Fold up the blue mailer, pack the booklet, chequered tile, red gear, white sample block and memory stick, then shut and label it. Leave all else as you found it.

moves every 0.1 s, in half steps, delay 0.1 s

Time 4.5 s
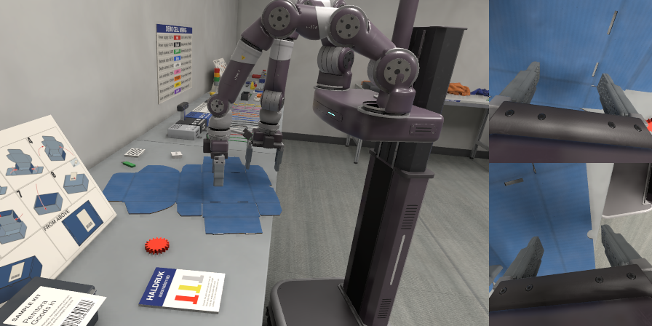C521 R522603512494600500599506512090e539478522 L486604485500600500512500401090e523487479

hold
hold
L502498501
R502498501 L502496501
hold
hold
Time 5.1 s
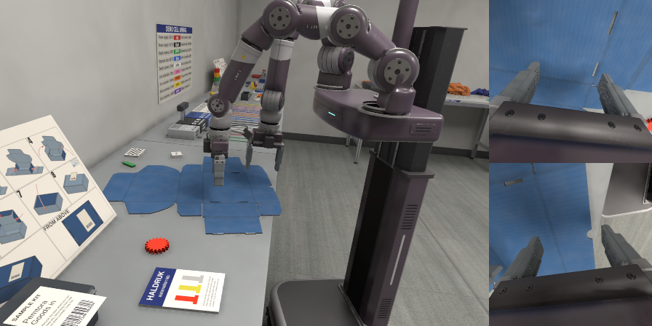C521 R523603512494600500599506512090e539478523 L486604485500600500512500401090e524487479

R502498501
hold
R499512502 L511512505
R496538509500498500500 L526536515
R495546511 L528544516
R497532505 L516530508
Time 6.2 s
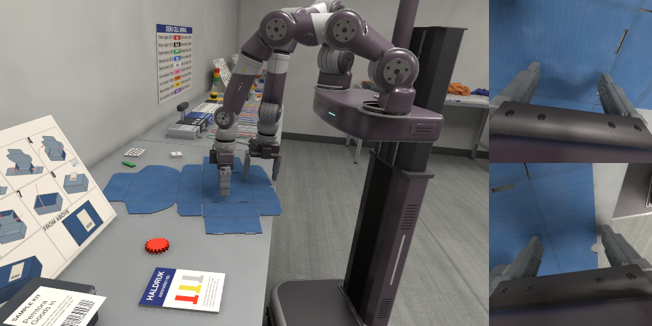C521 R521613513494600500599506512090e537488523 L491613488500600500512500401090e522493482

R502498501 L502498501
hold
R502500501 L502500501
R502504501 L502502501
L502502501
hold
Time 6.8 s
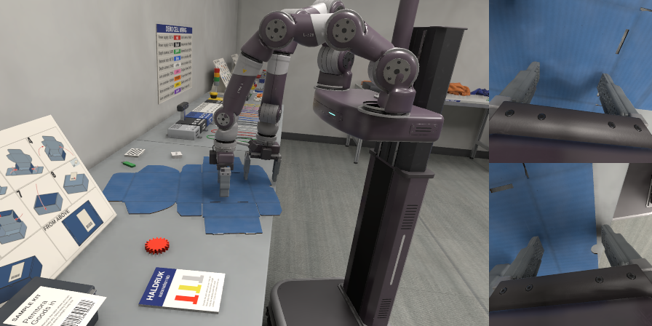C521 R521614513494600500599506512090e537489523 L491614488500600500512500401090e522494482

R502500501
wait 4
R504498502
hold
hold
hold
R502502501 L500502500
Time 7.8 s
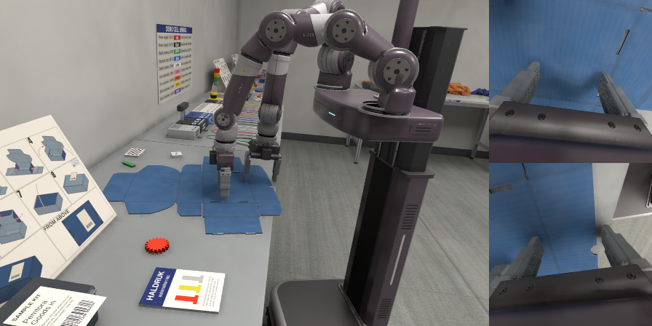C521 R521614513494600500599506512090e537489523 L491614488500600500512500401090e522494482

R502504501 L500504500
L502502501
hold
hold
R503502499 L503502499
R503504499 L503504499
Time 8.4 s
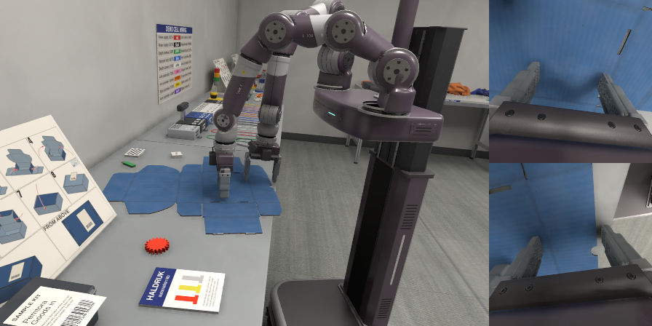C521 R521615513494600500599506512090e537490523 L491615488500600500512500401090e522495482

R502504501
hold
hold
hold
R502500501 L502502501
R502504501 L502504501
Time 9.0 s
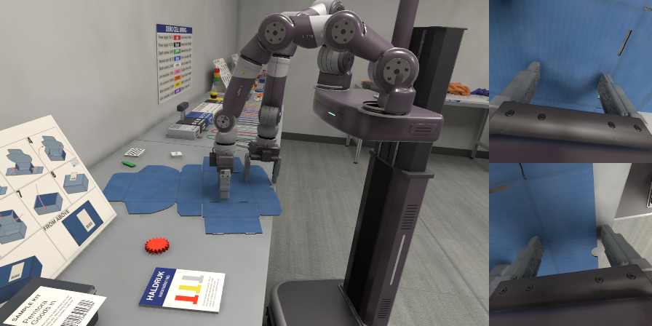C521 R522616513494600500599506512090e537491523 L491615488500600500512500401090e522495482

hold
hold
hold
L502502501
L500504500
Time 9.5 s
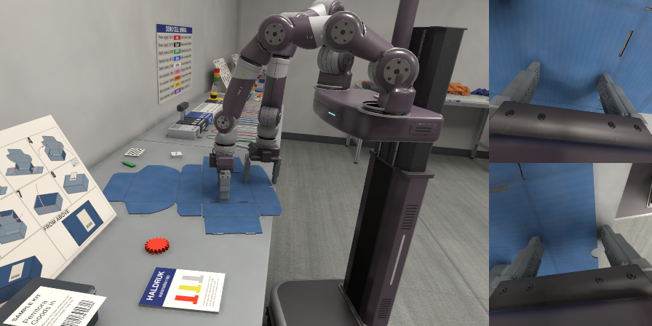C521 R522616513494600500599506512090e537491523 L491616488500600500512500401090e522496482

hold
L503500499
hold
L502498501
L502500501
L502506501
L502510501
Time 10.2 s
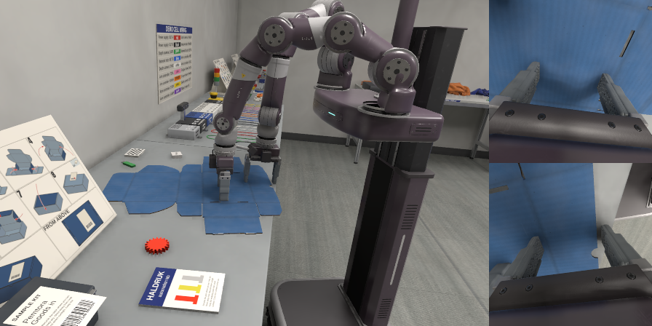C521 R522616513494600500599506512090e537491523 L491617488500600500512500401090e522497482

L502512501
hold
hold
R499498506 L502518501
R497498512 L502524501
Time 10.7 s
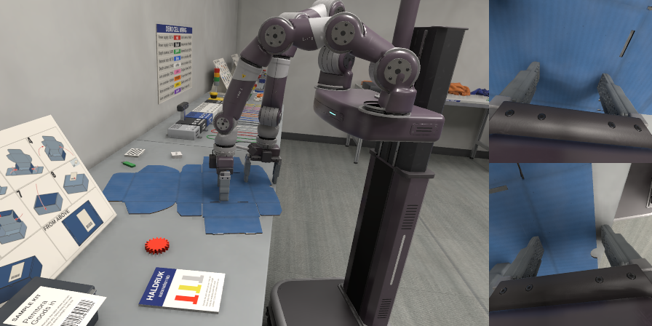C521 R522616513494600500599506512090e537491523 L491617488500600500512500401090e522497482

R491498509 L502526501
R486500502
R483500498
R485500499
R489500499
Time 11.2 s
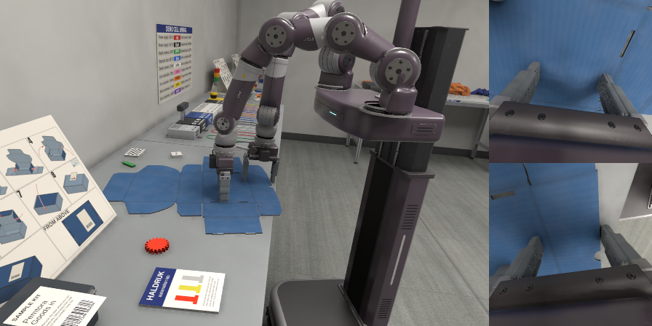C521 R520616515494600500599506513090e535491524 L491617488500600500512500401090e521498482

R487498498
R487496498
R488492497
R488488497
R488484497
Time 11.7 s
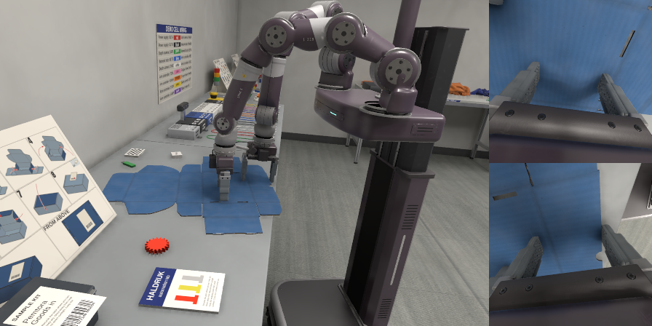C521 R519616515495600500599505512091e533491524 L491617488500600500513500401090e521498482

R488484497
R488486497
R488486497
R489488495
R494500495
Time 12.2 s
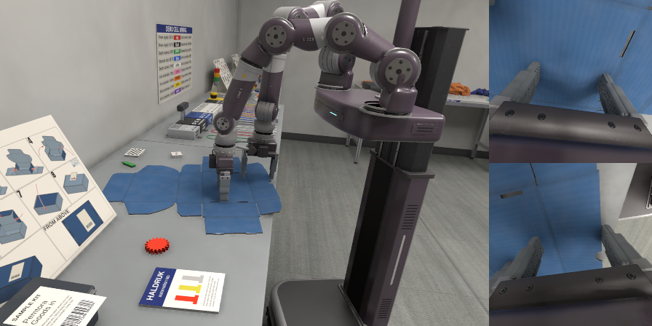C521 R519612515494600500599505513091e533487524 L491617488500600500513500401090e521498482

R503514499
R510518503
R510514503
R506510501
R500506500
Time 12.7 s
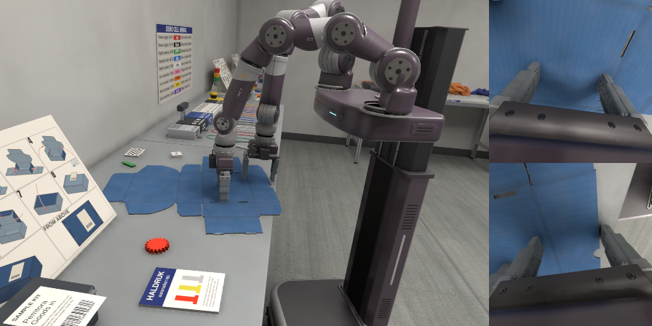C521 R520615515494600500599506512090e535490524 L491617488500600500513500401090e521498482

R498504499
hold
hold
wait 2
R497500501
R494502499
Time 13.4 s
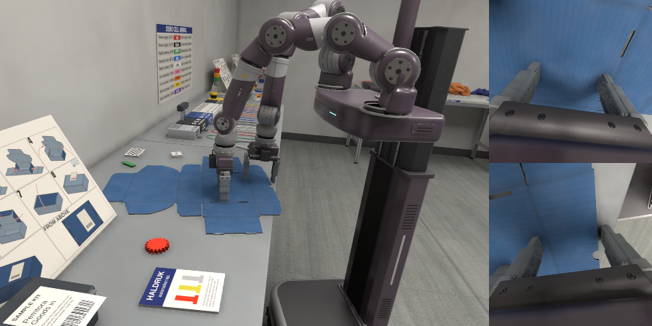C521 R521616515494600500599506512090e536491524 L491617488500600500513500401090e521498482

R494502499
hold
hold
R491500500
R487500500
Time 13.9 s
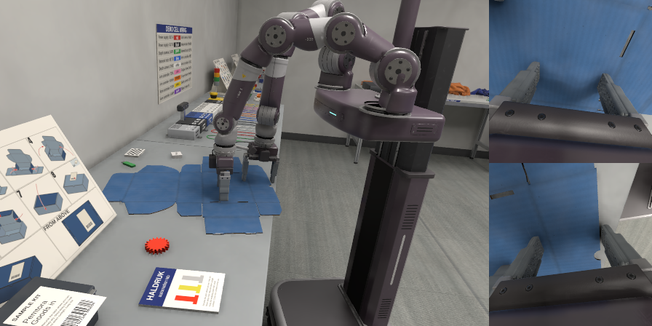C521 R520616515494600500599506512090e535491524 L491617488500600500513500401090e521498482

R487494498
R487486498
R486478497
R484474497
R480470495
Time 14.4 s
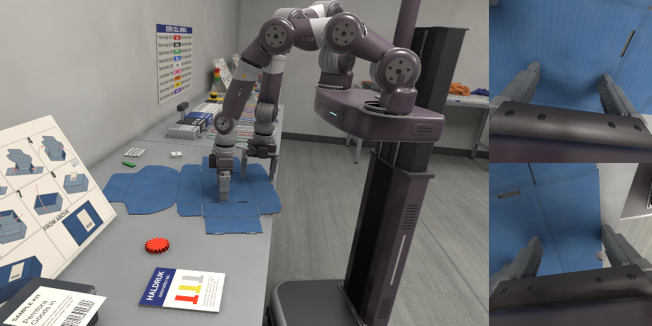C521 R519614515494600500599505512091e533489524 L490617488500600500513500401090e521498482

R476466495
R474464499
R470464501
R463466507499500497500
R456468512
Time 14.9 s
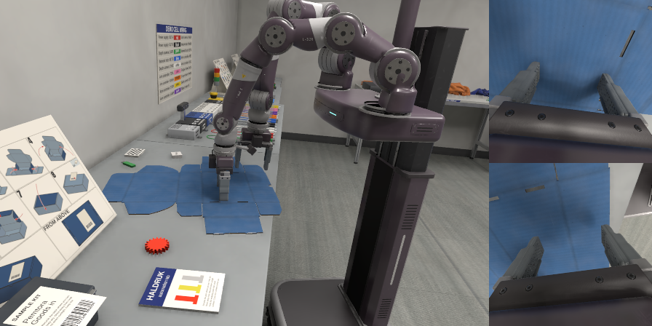C521 R512603515494600500599506512090e529479524 L490617488500600500513500401090e521498482

R450480516501500498500
R446490516502500496500
R441500516
R442510514
R446520510
